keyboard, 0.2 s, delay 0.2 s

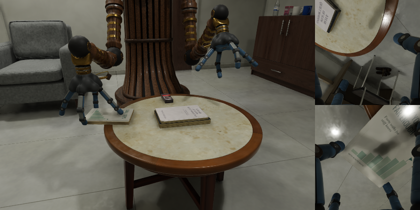R -296 379 823, 1 100 0, -4 0 -100, 131, tips 0 -79 179, 134 0 168, 0 71 178, -125 0 172. L 331 233 979, 10 88 -46, -15 47 87, 156, tips 0 88 179, 146 0 157, 0 -88 179, -146 0 157. Camera 813, 0 38 92, 100 1 0

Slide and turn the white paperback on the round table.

R> z7 thumb 0 -5 0 middle 0 5 0
